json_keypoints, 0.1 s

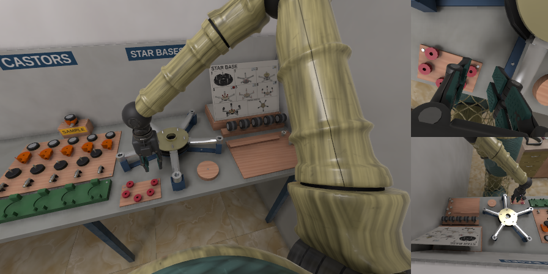R 606 -15 102, 0 0 -100, -15 -99 0, 39. Base. Head -24 42. Camera 127 -34 624, 68 -30 -66, -40 -91 0
{"arm": {"points": [605.7, -14.9, 222.1, 610.5, 14.0, 102.1, 601.6, -44.5, 102.2]}, "base": [0.0, 0.0, 0.000], "head": [-0.417, 0.725]}

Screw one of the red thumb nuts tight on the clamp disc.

{"arm": {"points": [585.4, 0.5, 203.8, 592.8, 29.0, 83.7, 576.7, -27.9, 83.8]}, "base": [-0.1, 0.0, 0.000], "head": [-0.415, 0.725]}
